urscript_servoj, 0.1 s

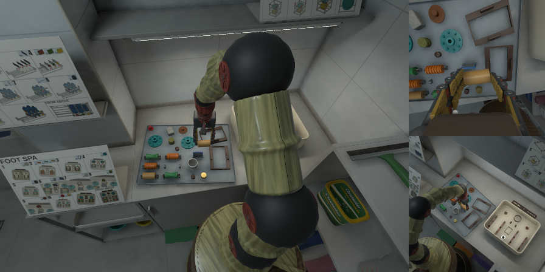R joints 17 4 35 103 2 38 15, 488 -137 982, 0 2 -100, -55 -83 -2, 60. Torso joints 255. Base. Camera 38 151 1738, 50 -32 -81, -54 -84 0
servoj([0.3037, 0.0634, 0.6040, 1.8034, 0.0309, 0.6684, 0.2593])
rq_move(139)
set_torso([0.255])
set_base([0.000, 0.000, 0.0000])

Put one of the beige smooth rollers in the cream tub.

servoj([0.4159, 0.0806, 0.6004, 1.7828, 0.0000, 0.6705, 0.1495])
rq_move(156)
